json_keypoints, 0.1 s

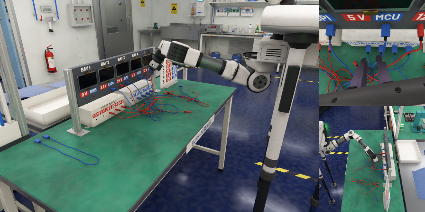R 878 -148 183, 50 7 -86, 18 -98 2, 20. Base. Camera 165 1074 587, 42 -82 -39, -89 -46 -1
{"arm": {"points": [818.6, -156.5, 286.6, 874.8, -128.0, 182.6, 882.1, -167.3, 183.4]}, "base": [0.0, 0.0, 0.000]}

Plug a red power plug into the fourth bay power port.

{"arm": {"points": [801.1, -186.2, 275.6, 851.5, -148.3, 171.6, 865.5, -185.8, 172.4]}, "base": [0.1, 0.0, 0.000]}
